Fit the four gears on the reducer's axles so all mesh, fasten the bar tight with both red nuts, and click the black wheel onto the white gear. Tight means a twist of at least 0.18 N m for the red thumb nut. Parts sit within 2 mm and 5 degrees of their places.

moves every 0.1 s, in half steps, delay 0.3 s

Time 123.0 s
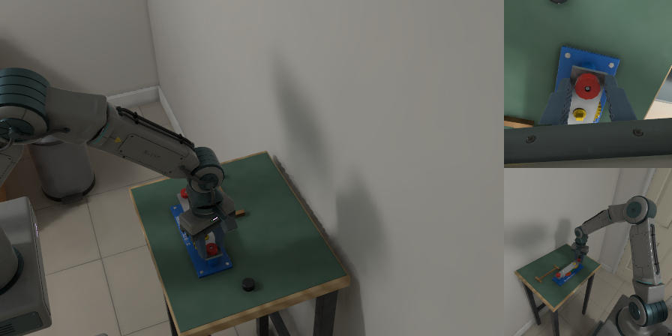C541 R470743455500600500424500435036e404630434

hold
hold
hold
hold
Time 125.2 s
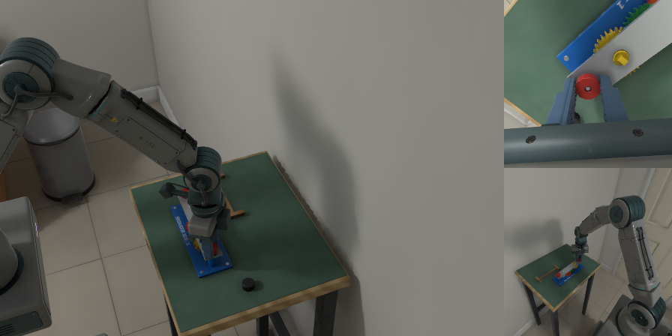C541 R470743455500600500535500594026e402628455

R498500501502614499500
R498500501502612499500
R498502501502612499500
R498502501502614499500
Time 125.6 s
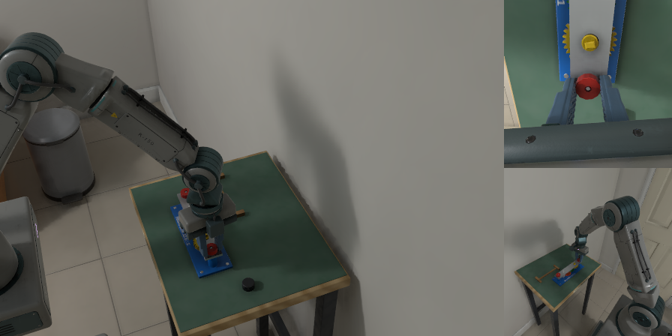C541 R470743455500600500595500530026e402629464

R498502501500612500500
R498502501500598500500
R498502501500584500500
R498502501500570500500e499506516
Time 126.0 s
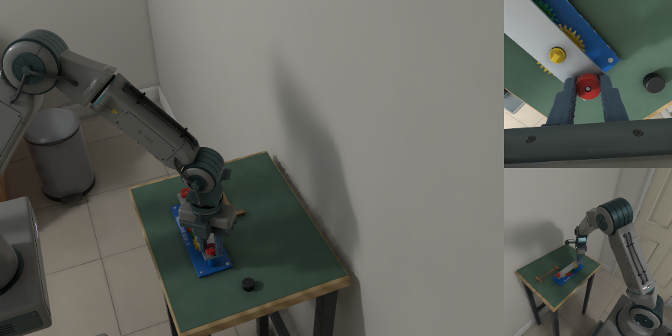C541 R470743455500600500588500452026e402631471

R498502501500560500500
R498502501500548500500
R498502501500542500500
R498502501500534500500
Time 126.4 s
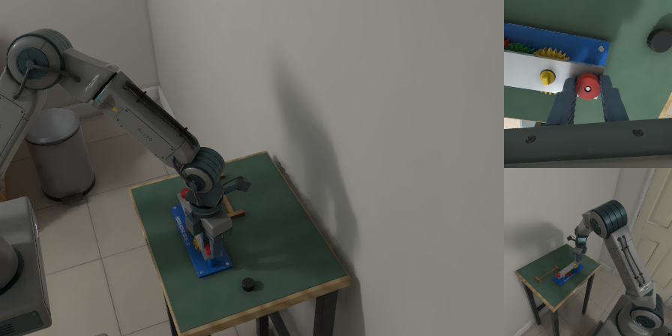C541 R471743455500600500556500417026e401633475

R498502501500528500500
R498502501500516500500
hold
hold
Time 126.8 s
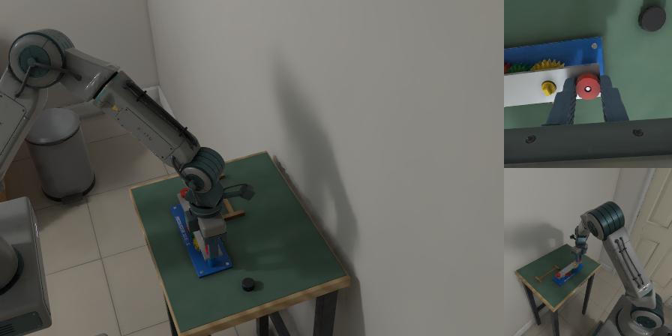C541 R471743455500600500531500405026e401634477

R498502501500502500510
R498502501500502500508
hold
hold
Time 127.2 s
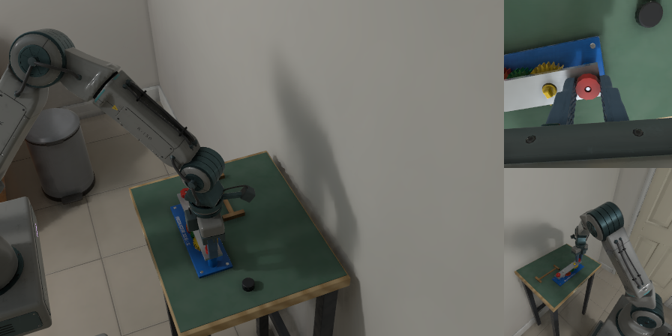C541 R470743455500600500527500404035e401634478

R500498500
R500486500
R502476499500496500500
R511472492500484500500
R524478482500466500505
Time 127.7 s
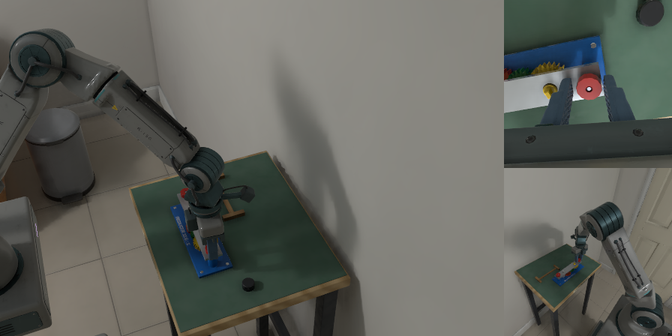C541 R470743456500600500526500403034e401634478

R543488471500442500500
R557500460500422500504
R565510454500412500500
R565522454500410500500
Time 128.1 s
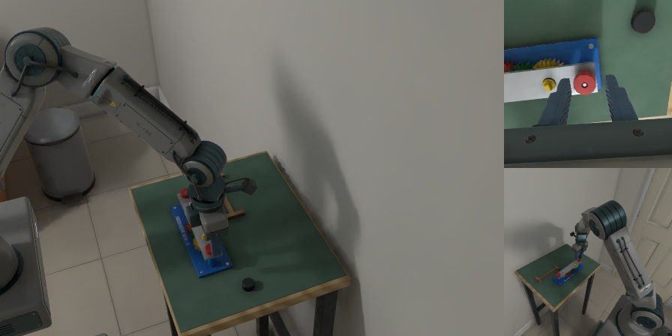C541 R474738453500600500542500409039e403633474

R559536462500412500500
R546550471500416500500
R527548483500440500500
R510536493499468498500
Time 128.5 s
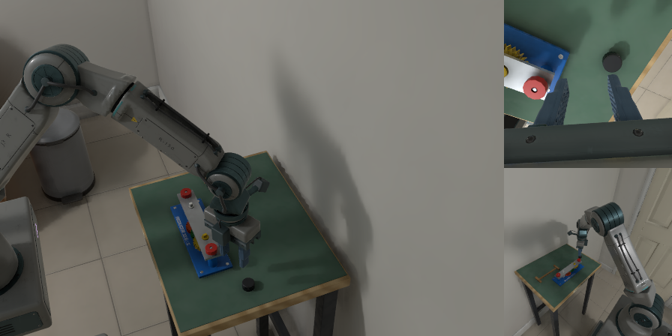C541 R487741444500600500587500451043e414640464

R500518500500488497500
hold
hold
hold
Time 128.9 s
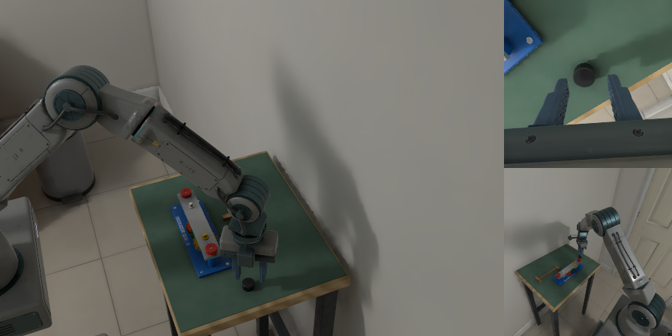C541 R491750441500600500599500486043e419644461

R497506500
R494514499
R494522499
R497522500
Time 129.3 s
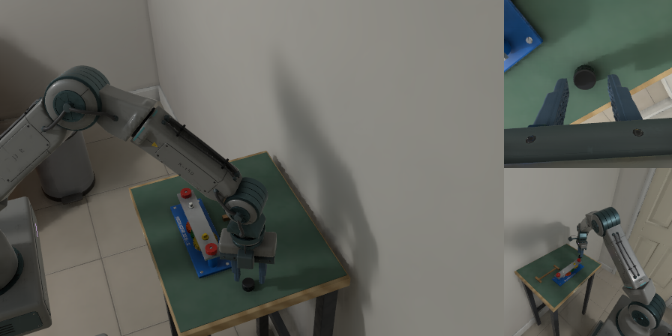C541 R491750441500600500599500486043e419644460

R500520500
R500514500
R500510500
hold
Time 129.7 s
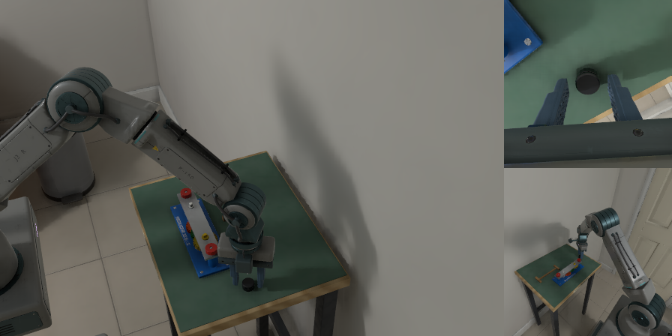C541 R490754441500600500599500486043e420646461

hold
R500500500500500500460
R500500500500500500460
R500500500500500500467
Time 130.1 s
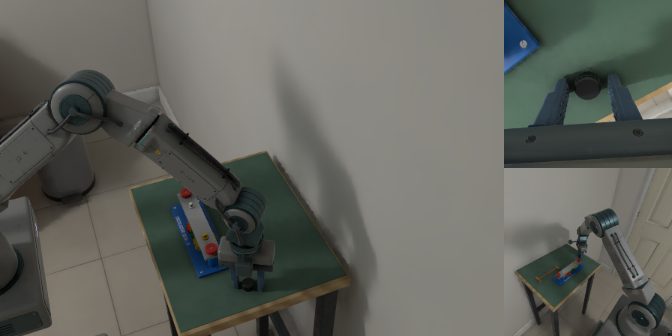C541 R490756441500600500599500486043e421646460

hold
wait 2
R500488500
R498470504
R491446514500496500500
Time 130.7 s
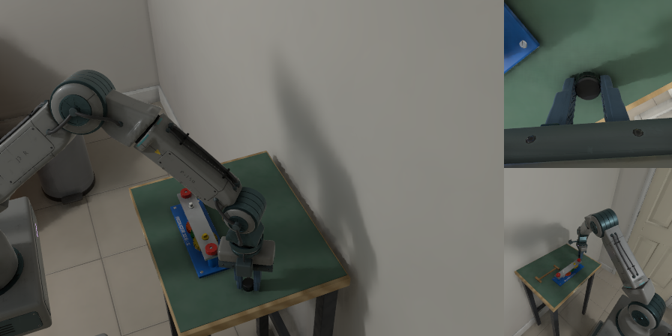C541 R490756441500600500599500486026e421646461

R480430527498492501500
R464428549498488501500
R451440569500488500500
R442456583500488500500
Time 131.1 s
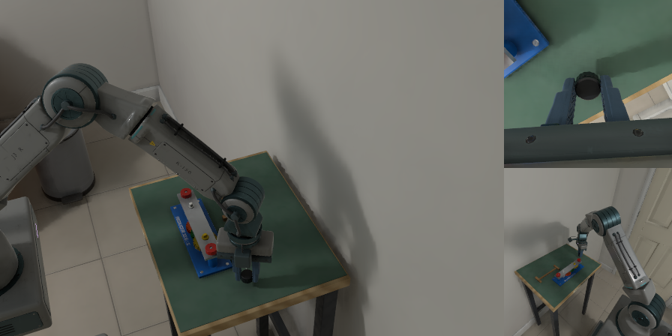C541 R489746443500600500599500489026e416641462

R438468588501488502500
R438480591501488502500
R436486592501488502500
R436494592498488501500
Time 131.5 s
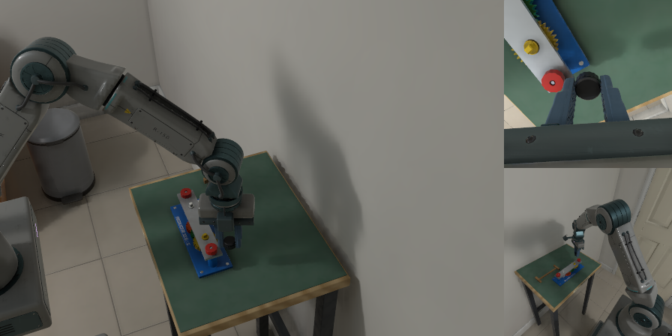C541 R478736459500600500600499497026e403631467

R436500592500488500500
R440506584500488500500
R448510574501490502500
R464514552501492502500
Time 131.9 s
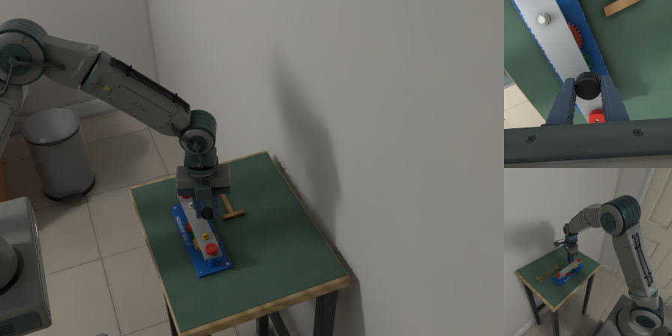C541 R465735479500600500600500506026e392626473

R480516530
R493512510
hold
hold
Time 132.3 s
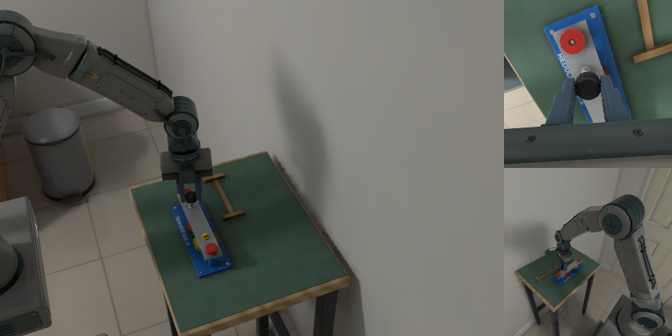C541 R457737490500600500599500512026e388625476

hold
R502502499
R502506499
R502510499
R500510500
R500510500
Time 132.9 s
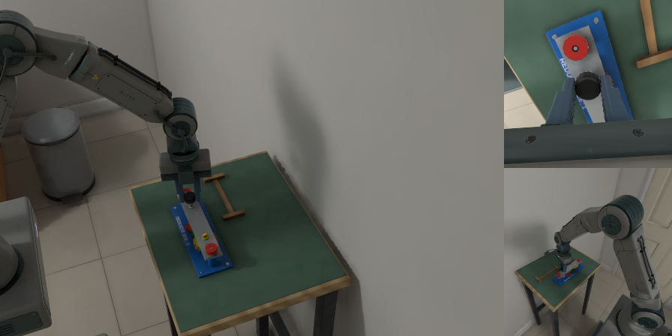C541 R457738490500600500599500512026e389625476

R499510498
R499512498
R500512500
R500512500
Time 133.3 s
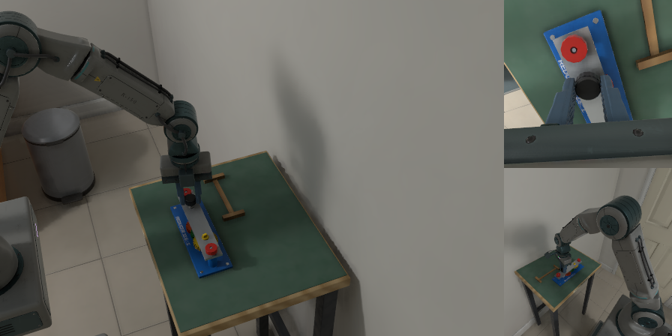C541 R457740490500600500599500512026e390626477

R500510500
R500512500
R500516500
R500518500
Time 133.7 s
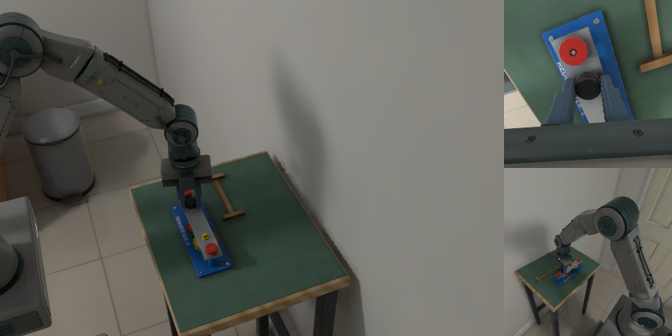C541 R457742490500600500599500512026e390627477

hold
R500514500
R500510500
R500506500
R500502500
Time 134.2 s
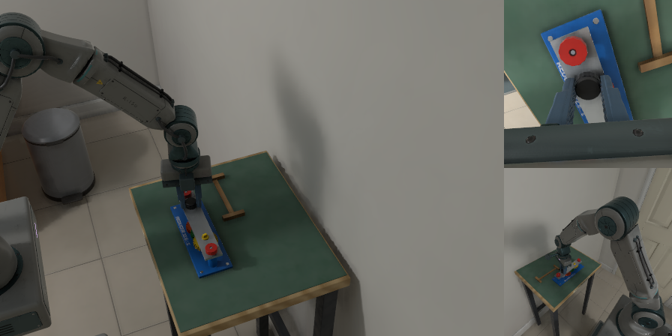C541 R457743490500600500599500512026e391627477

hold
R500500500
hold
hold
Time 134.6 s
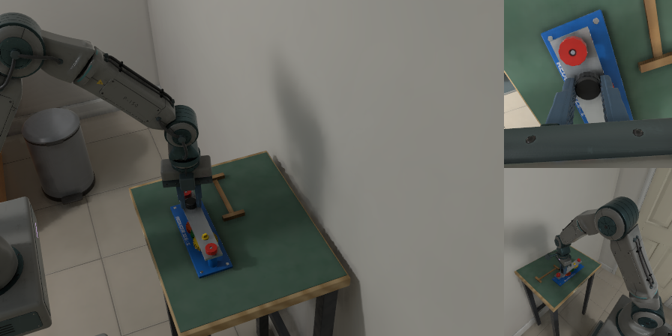C541 R457743490500600500599500512026e391627477

R500500500500500500510
R500500500500500500508
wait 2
R500494500
R500484500
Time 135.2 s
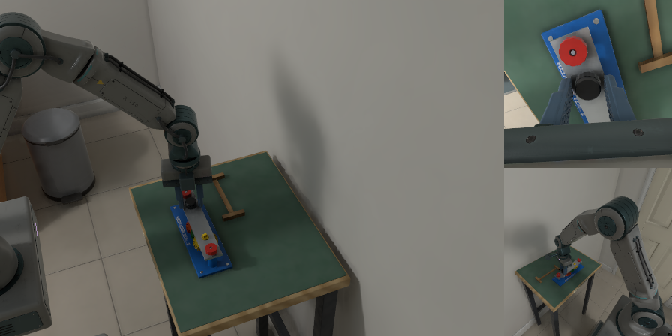C541 R457743490500600500599500512034e391627477

R497464500500500500515
R495440496
R485420494500500500532
R472412489
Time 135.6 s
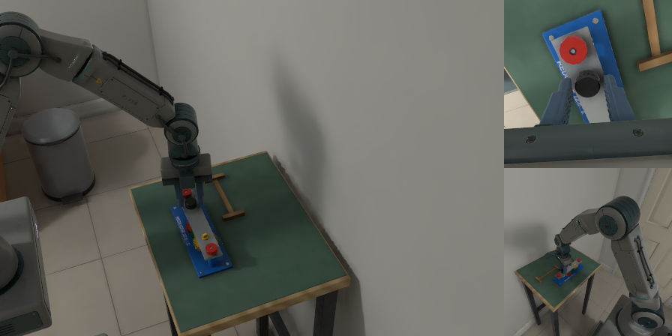C541 R457740490500600500599500512034e390626477

R457418482
R447436475
R449462475
R461486484
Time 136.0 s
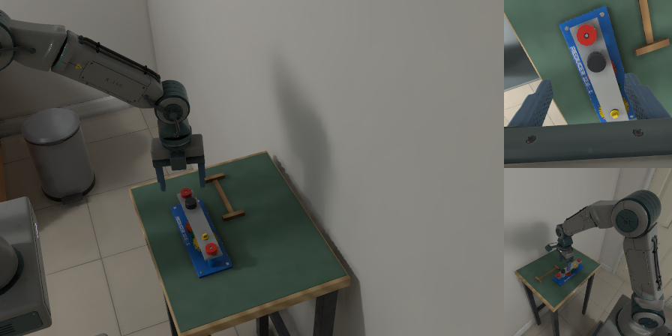C541 R453724489500600500599500512078e381621471

R480500493498500501503
R493504498
hold
R500500500500500500500
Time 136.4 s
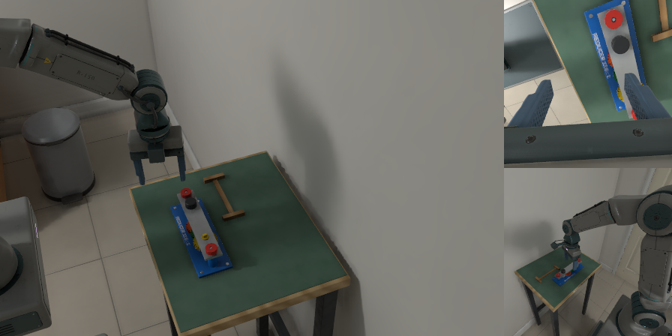C541 R443717485500600500599500512078e370615463

hold
hold
hold
hold
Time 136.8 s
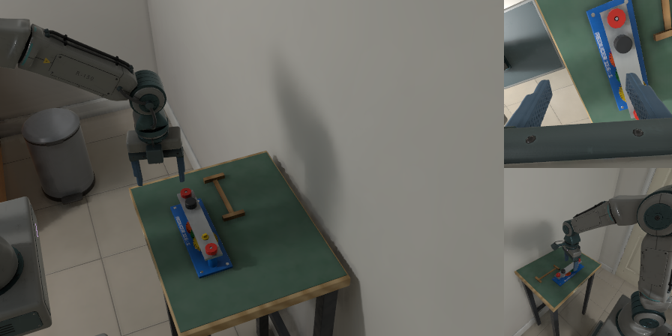C541 R443718484500600500599500512081e370615462

hold
hold
hold
hold
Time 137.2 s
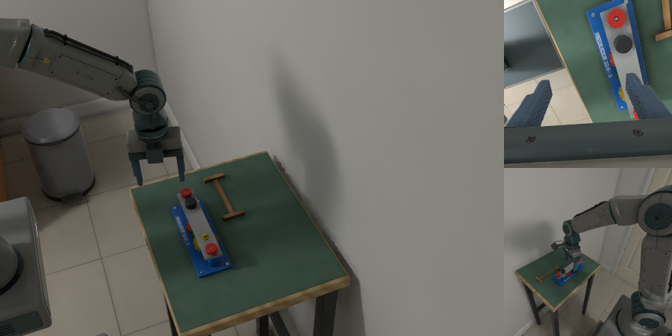C541 R443718484500600500599500512081e370615462

hold
hold
hold
hold
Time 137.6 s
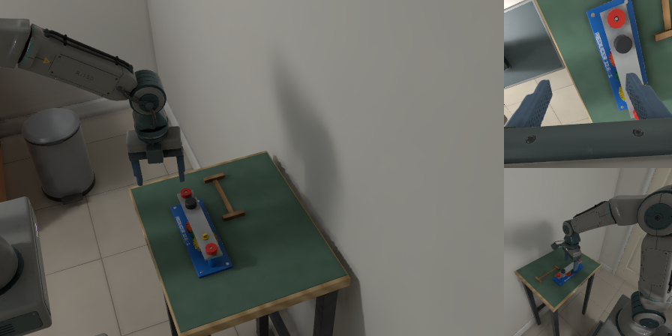C541 R443718484500600500599500512081e370615462

done
